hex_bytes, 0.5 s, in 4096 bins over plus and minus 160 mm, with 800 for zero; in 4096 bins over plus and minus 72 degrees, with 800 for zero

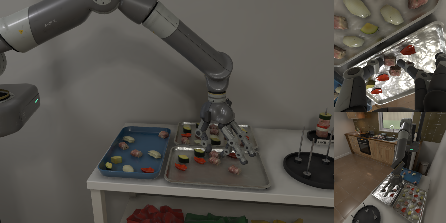R 163 457 858, 3 100 -2, 77 -4 -63, 36, tips 0 -30 176, 30 117 163, 0 29 178, -30 116 163. Base. Camera 491, 0 35 94, 100 1 0

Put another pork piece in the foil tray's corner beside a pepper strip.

78C7416747FE80182BC178007F38018008277DE8008008008008287E6800800800
